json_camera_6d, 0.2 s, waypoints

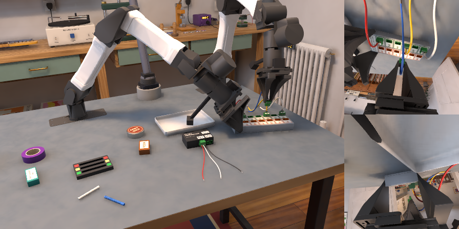R 199 31 920, 76 57 31, -5 -41 91, 70. L 293 -47 903, 0 100 5, 100 0 3, 15. Camera 431, -5 -91 -41
{"right": {"position": [0.199, 0.031, 0.920], "rotation": [-0.645, 0.709, 0.285, -0.055, -0.415, 0.908], "gripper": 0.070}, "left": {"position": [0.293, -0.047, 0.903], "rotation": [-0.026, -0.051, 0.998, 1.000, -0.005, 0.026], "gripper": 0.015}}

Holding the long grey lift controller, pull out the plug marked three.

{"right": {"position": [0.199, 0.031, 0.920], "rotation": [-0.645, 0.709, 0.285, -0.055, -0.415, 0.908], "gripper": 0.060}, "left": {"position": [0.315, -0.053, 0.905], "rotation": [-0.040, -0.004, 0.999, 0.999, 0.007, 0.040], "gripper": 0.004}}
